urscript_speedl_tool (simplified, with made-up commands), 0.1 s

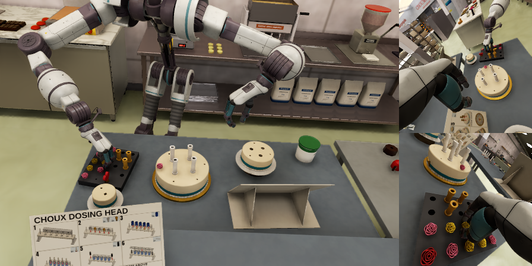R -364 971 1009, 0 100 0, 76 0 -65, 17, tips 22 38 153, 30 76 154, 6 76 155. L 197 647 942, 0 100 0, 91 0 42, 28, tips 21 -34 153, 30 -82 155, 6 -82 155. Base. Camera 1021, 5 61 79, 100 -8 0

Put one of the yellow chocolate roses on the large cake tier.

right: speedl(in_tool([0.000, 0.005, -0.095, 0.00, 0.00, 0.00]), a=5)
right: rq_move(250)
right: set_thumb([0.000, 0.000, 0.000])
right: set_index([0.000, 0.000, 0.000])
right: set_middle([0.000, 0.000, 0.000])
left: speedl(in_tool([0.000, 0.000, 0.000, 0.00, 0.00, 0.00]), a=5)
left: rq_move(195)
left: set_thumb([0.000, 0.000, 0.000])
left: set_index([0.000, 0.000, 0.000])
left: set_middle([0.000, 0.000, 0.000])
set_base([0.000, 0.000, 0.00])
